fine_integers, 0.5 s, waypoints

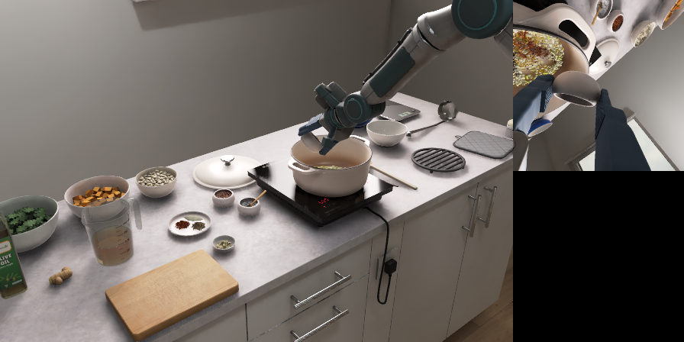R 845 29 245, 83 3 -55, 46 52 72, 67. Camera -131 874 808, 73 -50 -47, -58 -81 -3
84549,2877,24550,10747,19445,6201,6731

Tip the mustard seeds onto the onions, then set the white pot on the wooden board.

86462,-3254,24090,16875,14938,9390,5760
